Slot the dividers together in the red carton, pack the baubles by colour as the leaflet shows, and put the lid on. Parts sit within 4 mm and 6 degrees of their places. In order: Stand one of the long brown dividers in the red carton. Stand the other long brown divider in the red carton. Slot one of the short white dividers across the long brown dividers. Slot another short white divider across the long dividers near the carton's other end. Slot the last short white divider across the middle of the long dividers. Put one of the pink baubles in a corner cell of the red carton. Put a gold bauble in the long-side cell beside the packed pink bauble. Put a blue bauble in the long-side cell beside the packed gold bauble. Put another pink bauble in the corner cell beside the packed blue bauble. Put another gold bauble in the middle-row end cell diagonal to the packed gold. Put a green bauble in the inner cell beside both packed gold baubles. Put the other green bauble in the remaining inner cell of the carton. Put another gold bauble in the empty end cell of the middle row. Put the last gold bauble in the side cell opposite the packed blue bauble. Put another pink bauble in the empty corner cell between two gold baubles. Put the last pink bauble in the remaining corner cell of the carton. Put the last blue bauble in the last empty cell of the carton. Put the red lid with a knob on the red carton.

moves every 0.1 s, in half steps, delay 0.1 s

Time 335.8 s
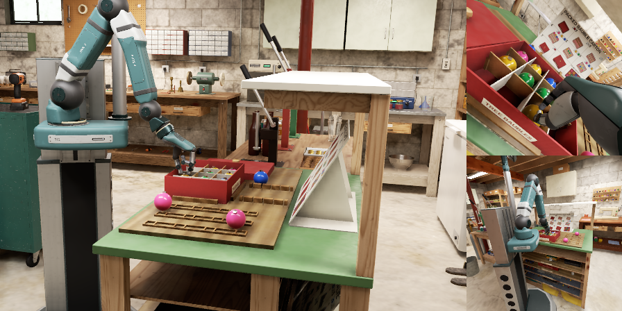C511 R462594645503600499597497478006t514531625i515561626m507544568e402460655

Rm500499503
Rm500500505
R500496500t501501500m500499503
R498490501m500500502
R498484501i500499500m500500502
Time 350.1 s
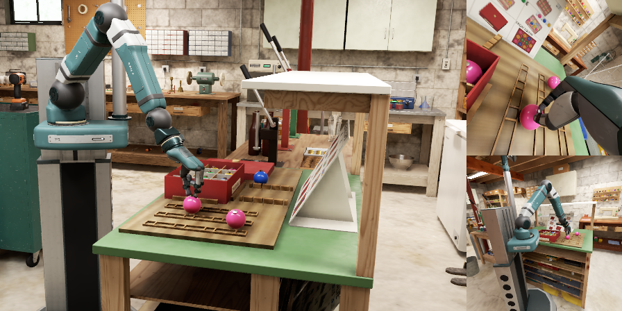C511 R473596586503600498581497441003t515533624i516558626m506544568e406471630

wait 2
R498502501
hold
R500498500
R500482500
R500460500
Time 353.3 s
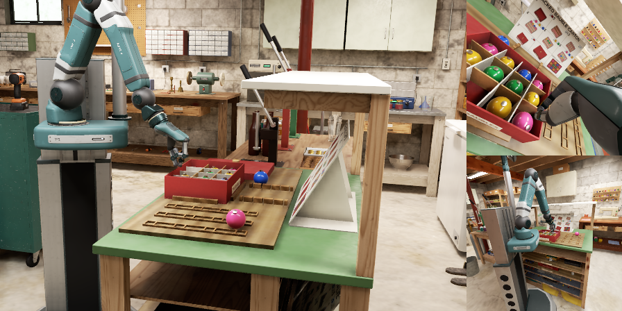C511 R458583628503600499593497462000t515539625i517552626m506544574e389454652

R500500500t501504498i501494498
R496500500t501496500i500504501
R493502500501500502500t500484501i499519502m500500501
R489504502502500503500t500478500i498525500
R485506502503502505500i499522499
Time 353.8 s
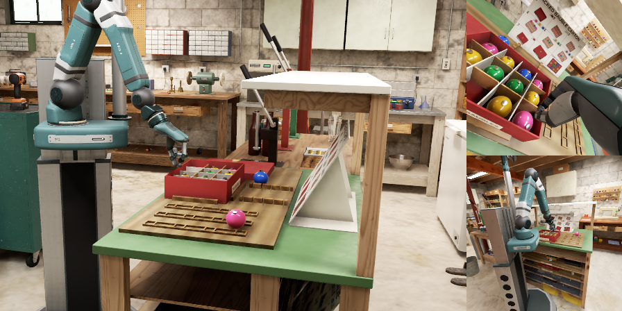C511 R457583628502600499593498462005t515531625i516560627m506543573e389454652

R480506502504502507500
R479506503502500508500
R479506503502500508500t500498500
R480506502504502507500
R479508501504502507500
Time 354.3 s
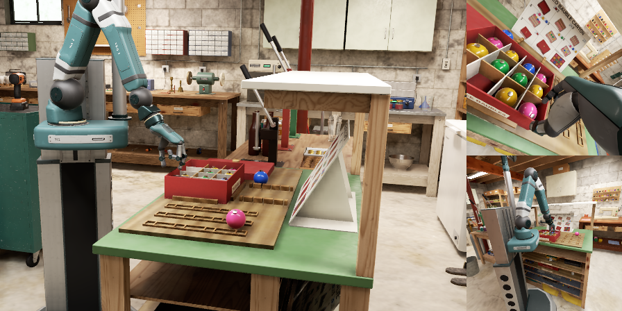C511 R451585629496600502592505461029t515517624i515577625m506544574e388453652

R479508501502502508500
R482506501504502507500
R485504502503502505500
R489502502
R491504501501500502500
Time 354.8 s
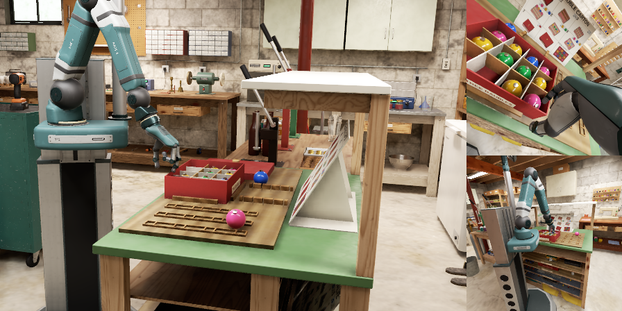C511 R446587630490599505591511460029t515516624i515577625m506544574e387453652

R496508500
R499512498
R502514499
R500512500
R498508501
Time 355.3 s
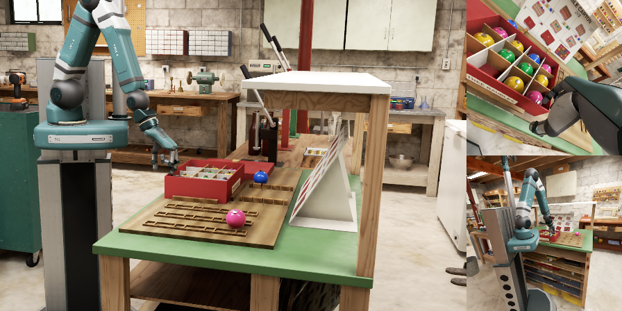C511 R446590630489599505591512460029t515516624i515577625m506544574e390454651

R500506500
hold
hold
hold
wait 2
R497504499
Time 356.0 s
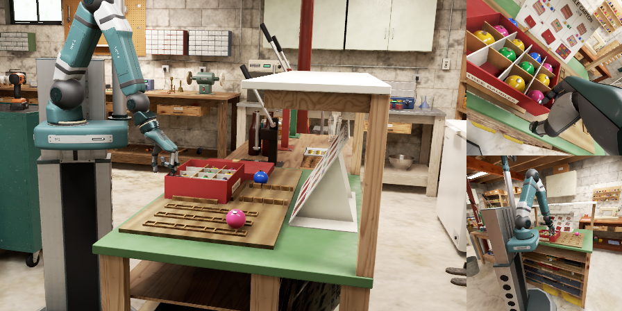C511 R446591630489599505591512460029t515516624i515577625m506544574e390455651

R497510499
R498510501
R500508500
R500506500
hold
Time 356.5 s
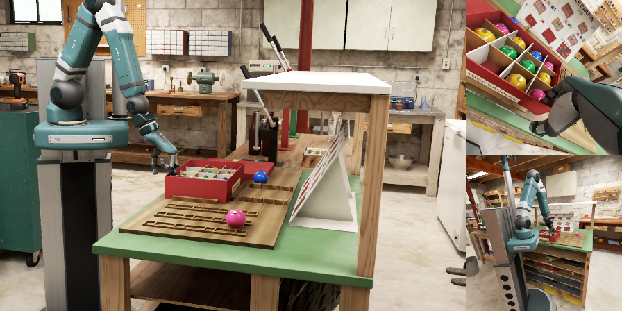C511 R446592630490599505591511460029t515516624i515576625m506544574e392456650

hold
R503504501
R505504501501498502500
R505502501i499503501
R508502502i499505501
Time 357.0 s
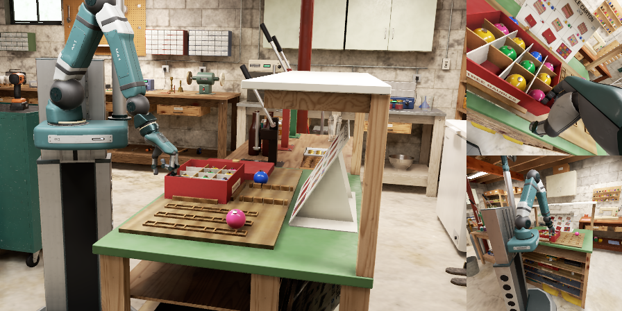C511 R446592630490599505591511460028t515516624i516574625m506544574e393456650

R508502502501498502500
R508502502
R508502502500498500500i500506500
R509504504
R509504504501498502500i500505500
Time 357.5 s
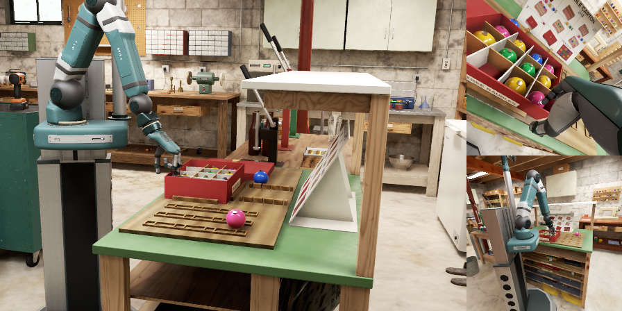C511 R449592631490599504592511461029t515516624i515577625m506544574e393456650

R508504502i500505501
R508504502501498502500i500504501
R506504503
R506506503501498502500
R506506503i500501500
